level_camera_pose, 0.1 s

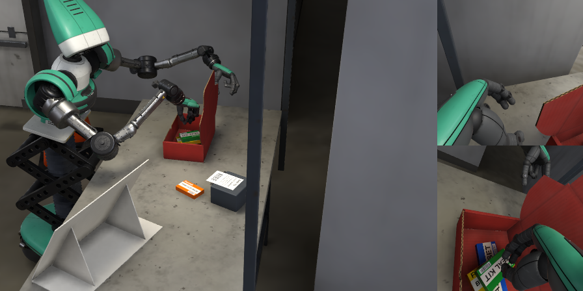R -130 1177 2130, -1 100 1, 71 0 71, 5, tips 16 38 122, 23 58 124, 6 58 124, -10 40 65, -21 39 59. L 29 1137 2323, -6 75 -66, -97 10 20, 46, tips 15 -17 124, 24 -77 125, 6 -77 125, -9 -40 66, -21 -39 59. Base. Camera 2071, 0 52 85, 100 0 0
R468794782499600501571500571005t500500500i500500500m500500500r500500500l500500500 L507784831494575434403510520046t500500500i500500500m500500500r500500500l500500500 B500500500

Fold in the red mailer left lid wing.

R469804782500600502571499571014t499494502i501504501m500504502r500500501l500500501 L513784824495570429402510518046
